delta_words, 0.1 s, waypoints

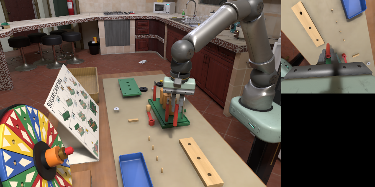R 141 404 683, 0 100 0, -99 0 17, 14. Base. Camera 592, 0 45 90, 100 -1 0

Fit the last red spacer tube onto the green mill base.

R right 31 up 37 away 77 tipaway 0 close 14
